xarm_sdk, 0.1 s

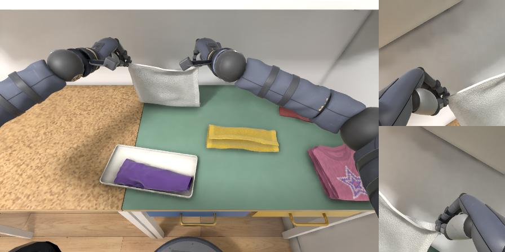R 682 32 1044, 47 29 -84, 83 19 53, 0, tips 14 42 125, 19 50 125, 4 52 126, -13 47 122, -28 49 109. L 664 271 1044, 51 -20 -83, -85 5 -53, 0, tips 15 -42 124, 23 -52 126, 4 -45 124, -13 -47 122, -28 -49 109. Base. Head 5 52. Camera 125 6 1402, 61 5 -79, 9 -100 0
right.set_servo_cartesian([682.1, 31.9, 1044.3, 147.7, -8.5, 108.2])
right.set_gripper_position(0)
right.move_thumb(14.4, 42.2, 124.6)
right.move_index(18.7, 50.4, 125.4)
right.move_middle(4.4, 51.5, 125.7)
right.move_ring(-12.6, 47.3, 121.9)
right.move_little(-27.7, 48.8, 109.4)
left.set_servo_cartesian([664.0, 270.5, 1044.3, -147.5, -8.3, -98.5])
left.set_gripper_position(0)
left.move_thumb(14.9, -41.6, 124.0)
left.move_index(23.4, -52.4, 126.3)
left.move_middle(4.2, -44.6, 123.8)
left.move_ring(-12.7, -47.1, 121.6)
left.move_little(-28.0, -48.7, 109.2)
base.move(0.0, 0.0, 0.0)
head.move(4.9, 51.9)

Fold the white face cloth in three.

right.set_servo_cartesian([666.2, 31.4, 1030.5, 149.5, -8.7, 108.0])
right.move_thumb(17.6, 64.1, 115.0)
right.move_index(19.4, 36.9, 119.8)
right.move_middle(4.6, 45.9, 122.6)
right.move_ring(-12.6, 47.6, 121.9)
right.move_little(-27.7, 49.1, 109.4)
left.set_servo_cartesian([647.6, 270.0, 1029.8, -149.4, -8.8, -98.2])
left.move_thumb(17.3, -62.0, 115.3)
left.move_index(20.0, -37.7, 120.3)
left.move_middle(4.9, -42.9, 123.1)
left.move_ring(-12.7, -47.8, 121.6)
left.move_little(-27.9, -49.5, 109.2)
